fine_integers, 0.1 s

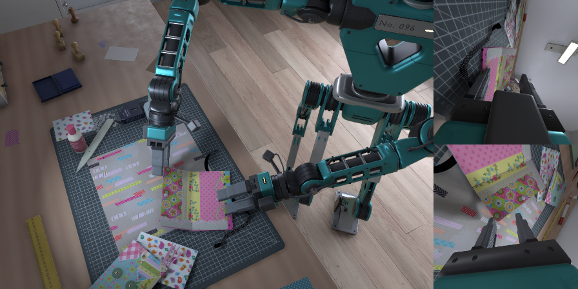R 464 -517 53, 56 7 -83, 82 9 56, 42. L 512 -323 52, 41 -86 -29, 9 -28 96, 65. Camera 921 -220 868, -56 -18 -81, -29 96 -1
46380,-51740,5311,17847,20010,6195,4228,51164,-32295,5208,18372,3797,3360,6546

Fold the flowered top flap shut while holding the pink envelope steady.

46230,-49888,7292,17660,19830,6399,4224,51166,-32294,4954,18426,3825,3355,6600
